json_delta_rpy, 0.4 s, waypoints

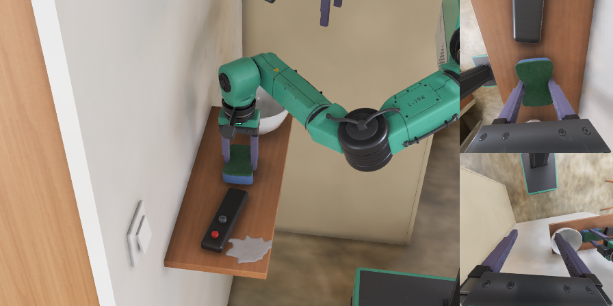R 362 -106 1203, 0 0 -100, 27 96 0, 80. L 525 167 970, -1 0 -100, 100 0 -1, 47. Camera 332 1321 2027, 14 -74 -66, -99 -17 -2

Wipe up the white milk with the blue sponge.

{"right": {"position": {"x": 0.1, "y": 0.4, "z": 0.1}}, "left": {"position": {"x": -34.5, "y": -0.1, "z": -0.7}, "rotation": {"roll": 0.0, "pitch": -0.7, "yaw": 0.0}, "grip": 0.57}}
